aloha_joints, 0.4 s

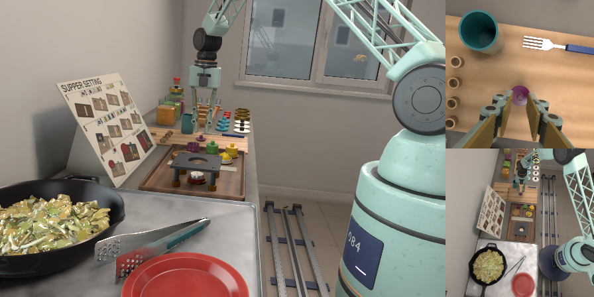R joints 63 47 92 0 41 40, 409 -755 68, 0 1 -100, -97 24 0, 28. Torso joints 145. Base. Camera 596 599 385, -20 -94 -28, -98 18 9
[1.105, 0.821, 1.611, -0.001, 0.716, 0.706, 0.16, 0.145, 0.000, 0.000, 0.000]

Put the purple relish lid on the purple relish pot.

[1.106, 0.835, 1.618, -0.002, 0.695, 0.705, 0.16, 0.145, 0.000, 0.000, 0.000]
